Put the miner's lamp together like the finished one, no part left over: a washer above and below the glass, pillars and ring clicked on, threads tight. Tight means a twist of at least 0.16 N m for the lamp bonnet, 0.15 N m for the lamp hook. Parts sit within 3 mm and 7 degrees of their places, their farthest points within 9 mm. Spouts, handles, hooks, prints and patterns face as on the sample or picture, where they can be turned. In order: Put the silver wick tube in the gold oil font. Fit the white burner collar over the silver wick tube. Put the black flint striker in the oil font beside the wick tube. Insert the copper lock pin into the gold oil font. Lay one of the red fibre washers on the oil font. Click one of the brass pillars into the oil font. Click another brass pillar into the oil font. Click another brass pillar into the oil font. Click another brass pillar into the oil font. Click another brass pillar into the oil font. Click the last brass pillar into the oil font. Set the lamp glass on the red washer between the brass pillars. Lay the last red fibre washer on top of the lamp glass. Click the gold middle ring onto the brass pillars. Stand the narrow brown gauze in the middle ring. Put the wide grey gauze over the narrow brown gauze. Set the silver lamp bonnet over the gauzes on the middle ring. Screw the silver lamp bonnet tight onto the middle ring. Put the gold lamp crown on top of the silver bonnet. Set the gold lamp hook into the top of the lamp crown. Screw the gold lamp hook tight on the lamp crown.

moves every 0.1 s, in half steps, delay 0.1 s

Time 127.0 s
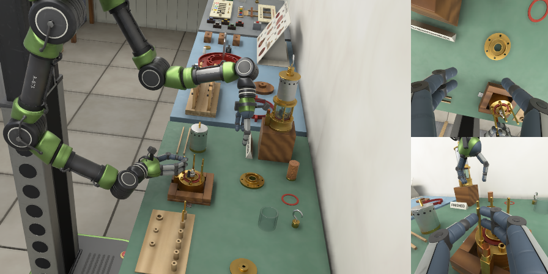C533 R495734576593499537537501407003t500488645i512509647m488509647e377687540 L548719602500600500510500401074t500546645i512455647m488455646e464681639

Rt500497500i500504500m500504500
hold
Ri500504500m500504500
hold
R498488501t500498500i500503500m500503500
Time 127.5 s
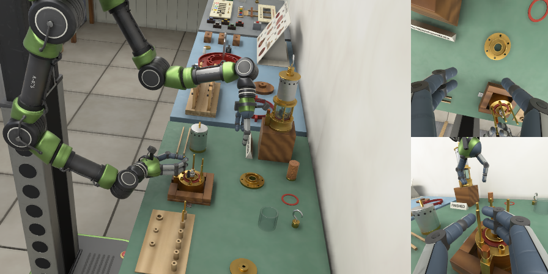C533 R495733576593499537537501407011t500485645i512513647m488513647e377687540 L548719602500600500510500401074t500546645i512455647m488455646e464681639

R498472501
R498448501500502500500
R497424499500504500500
R511424485500508500500
R539444458499514498500
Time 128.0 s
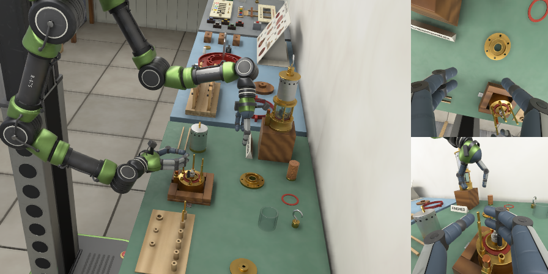C533 R495726576593500536536501407016t500483645i512516647m488516647e373686540 L548719602500600500510500401074t500546645i512455647m488455646e464681639

R567478431499518498500
R583504414499520498500
R581522402500520500500
R569530394500520500500
R538534387500522500500
